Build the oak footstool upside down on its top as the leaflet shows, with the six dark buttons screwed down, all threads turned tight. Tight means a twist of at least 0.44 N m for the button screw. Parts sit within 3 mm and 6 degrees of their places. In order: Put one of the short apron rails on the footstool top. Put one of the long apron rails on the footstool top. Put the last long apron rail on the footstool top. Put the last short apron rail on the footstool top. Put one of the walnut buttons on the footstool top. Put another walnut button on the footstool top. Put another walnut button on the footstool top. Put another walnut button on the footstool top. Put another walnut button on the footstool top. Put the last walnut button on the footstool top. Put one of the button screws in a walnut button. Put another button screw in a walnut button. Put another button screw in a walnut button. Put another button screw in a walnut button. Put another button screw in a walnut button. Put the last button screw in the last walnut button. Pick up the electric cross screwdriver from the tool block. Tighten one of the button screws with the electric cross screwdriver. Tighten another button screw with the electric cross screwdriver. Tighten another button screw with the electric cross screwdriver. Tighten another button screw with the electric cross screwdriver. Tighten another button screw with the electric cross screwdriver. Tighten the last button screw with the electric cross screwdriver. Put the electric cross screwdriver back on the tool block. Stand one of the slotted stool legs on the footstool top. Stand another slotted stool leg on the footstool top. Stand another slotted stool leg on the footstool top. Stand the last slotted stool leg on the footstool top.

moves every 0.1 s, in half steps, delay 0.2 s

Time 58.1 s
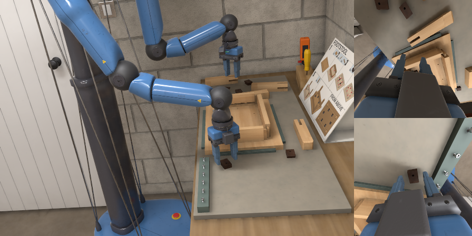C526 R518680518500600500405500469043e445596535 L543649641500600500575500434040e465606633

hold
hold
hold
hold
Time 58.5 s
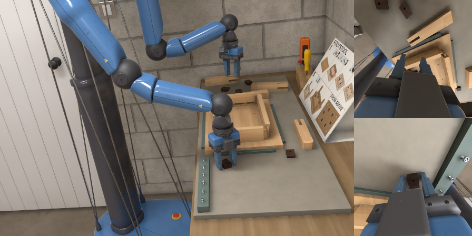C526 R518684518500600500405500469042e446595535 L543649641500600500575500434040e465606633

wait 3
R500500500
hold
R501500498
hold
hold
R500500500499500502460
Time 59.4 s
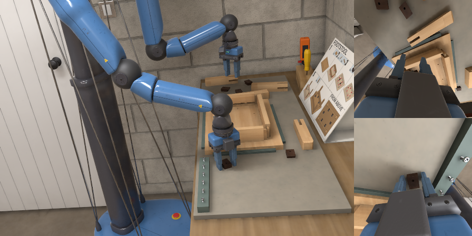C526 R519684517500600500405500469042e446595534 L543649641500600500575500434040e465606633

R500500500499500502460
R502500501500500500460
hold
R500500500500500500469
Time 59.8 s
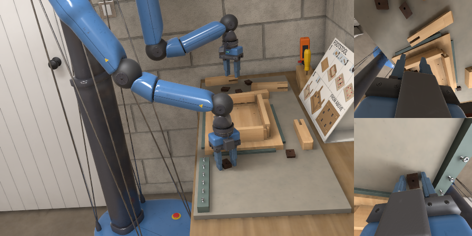C526 R519684518500600500405500469031e447595534 L543649641500600500575500434040e465606633

hold
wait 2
R497482500
R499462502
R500432503
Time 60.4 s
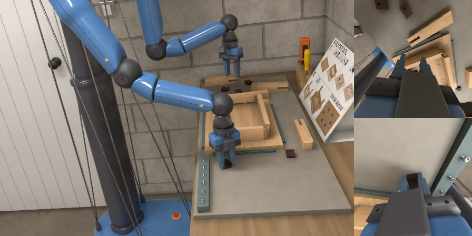C526 R519683518500600500405500469027e446595535 L543649641500600500575500434040e465606633

R501406508
R502394524500498500500
R506396542500492500500 L500500500
R508416562500472500500
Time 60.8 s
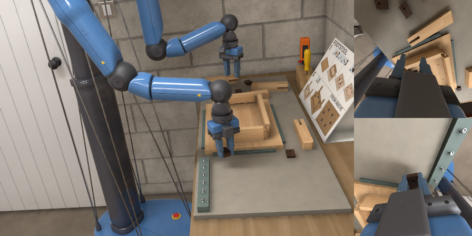C526 R519666519500600500405500469027e441598537 L543649641500600500575500434040e465606633

R510440576500448503500 L500500500
R511462581500436503500
R512478580500434500500
R511492578500432500500
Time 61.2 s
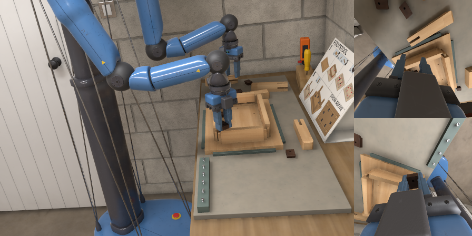C526 R521650533500600499417500444027e442598542 L543650641500600500575500434040e465606633

R511500578502432501500
R511510578502432501500
R511522578501436498500
R512546580501448498500
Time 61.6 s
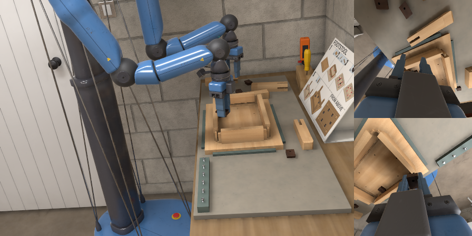C526 R523649551500600499456499410027e444597547 L543650640500600500575500434040e465606633

R512568577500462500500
R508584559500480500500
R503590535
R501572516
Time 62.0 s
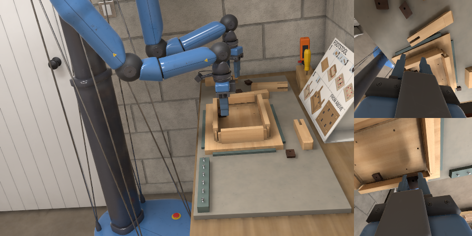C526 R526661568500600499491499400027e448594553 L543650641500600500575500434040e465606633

R500546503
R501522498
hold
R500500500
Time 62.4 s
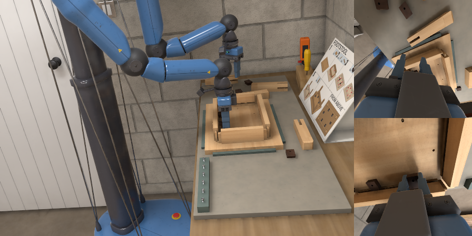C526 R526675571500600499492499400027e452592555 L543650641500600500575500434040e465606633

hold
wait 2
R498508499
R498518499501500498500
R497518500
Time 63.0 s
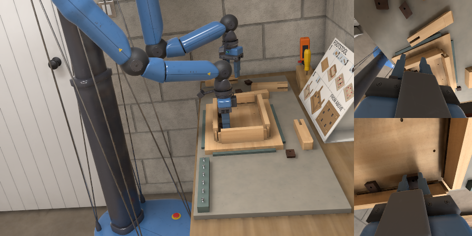C526 R526675571500600500491500400027e452592555 L543650641500600500575500434040e465606633

R497512500
R494506501
R492500501
R489500502
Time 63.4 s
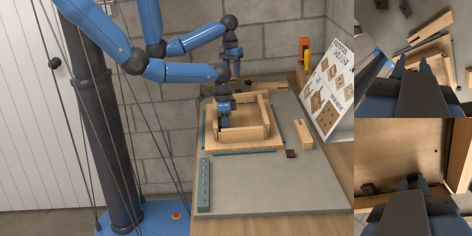C526 R525679571501600500491500400027e452592555 L543650641500600500575500434040e465606633

R487500500
R492500501
hold
hold
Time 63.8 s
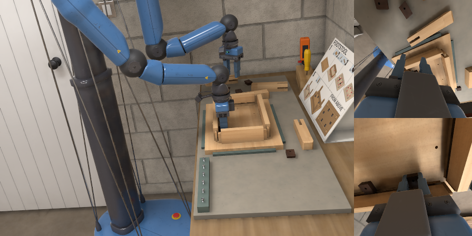C526 R523679571501600500491500400027e449594554 L543650641500600500575500434040e465606633

hold
R500500500500500500513
hold
hold
hold
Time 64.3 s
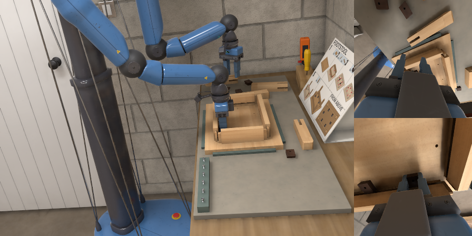C526 R523679572501600500491500400029e449593555 L543650641500600500575500434040e465606633

hold
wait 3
R500484500 L506506512500498500512
R500464500 L514512528500496500500
R500434500500504500500 L524522551500484500500
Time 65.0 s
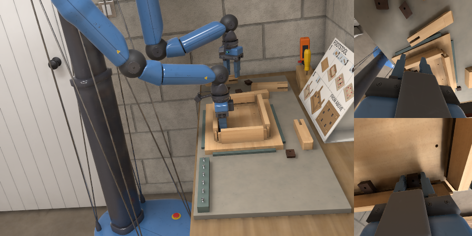C526 R523678572501600500491500400040e449594554 L543650641500600500576500434040e466606633

R497408498502510501500 L534532568500470500500
R496392492500518500500 L540538583500454500500
R489390484499528502500 L542542590501442498500
R478402466501536498500 L544542591501438498500
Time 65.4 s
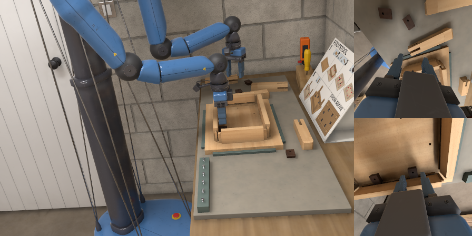C526 R523662571501600501486501401040e444596553 L550656653500600499586500448052e474605635

R465420443502542494500 L544542591500438500500
R448454426503544482500 L544542591502438501500
R432484418505544474500 L543540588503438500500
R411498422502544494500 L542536584501448498500
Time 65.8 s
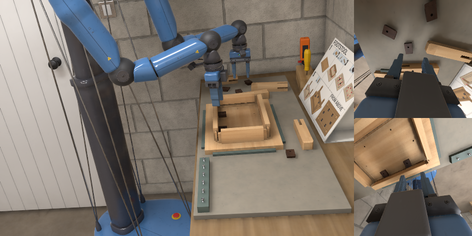C526 R517642562506600501459503409040e433601548 L559666674499600499600500493052e489602643

R396502431501544518500 L536532578501462498500
R395502440500544523500 L528526559501480498500
R396502446499542517500 L519518535501492498500
R394506447500542510500 L511508516
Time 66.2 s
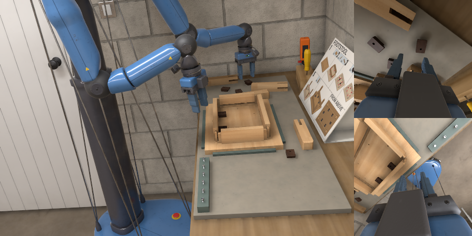C526 R497641545506600500431505427040e415605544 L568674691500600499596500527052e502596654

R392510448500540503500
R396520451500530500500
R410528459499520502500
R444532475499510502500
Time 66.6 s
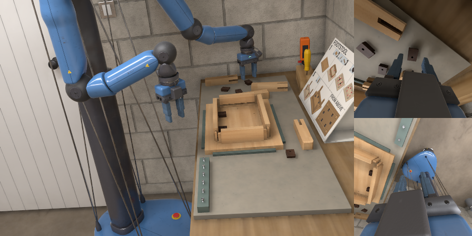C526 R474643534501600500413501451040e394605546 L570676695500600499596500529052e504595655

R476530489
R494520498
hold
hold
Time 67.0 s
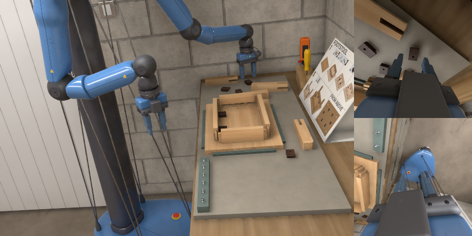C526 R463649529501600500410501457040e386604549 L569675695501600500596500529052e503595655

hold
hold
hold
L500516500502496501490
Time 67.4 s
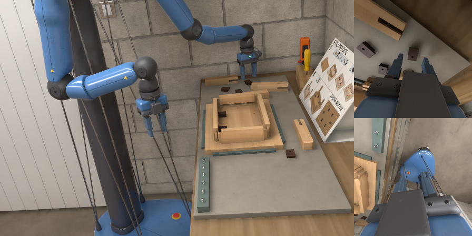C526 R463650529500600500410500457040e386604549 L570675694500600500596500529052e503595655

L498532499502494501500
L498536499
L500534500
R498500499 L500520500
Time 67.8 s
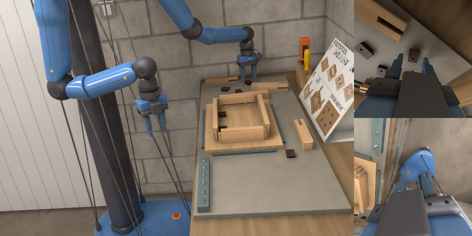C526 R463649529500600500410500457040e386604549 L569680694500600500595500532052e505594656

L500504500500500500500
hold
hold
hold
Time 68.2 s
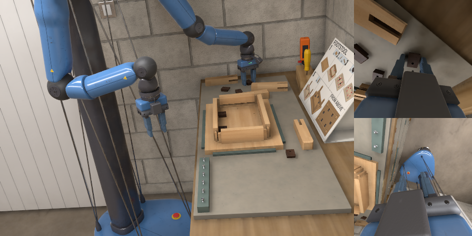C526 R463650529500600500410500457040e386604549 L570683694500600500595500532042e507592657

hold
L498500499500500500460
L498500499500500500460
L500500500500500500460
hold
L499498502500500500463
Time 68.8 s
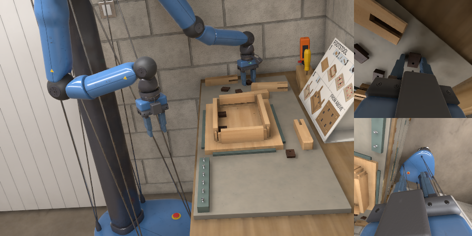C526 R463650529500600500410500457040e386604549 L569684694500600500595500532036e507593657

hold
L500500500
hold
hold
hold
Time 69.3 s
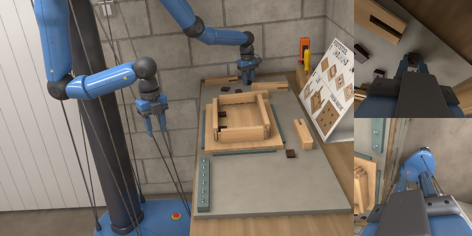C526 R463650529500600500410500457040e386604549 L569684694500600500595500532027e507593657

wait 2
L500484500
L500464500
L500434500
L498406499500502500500
L496392489500506500500
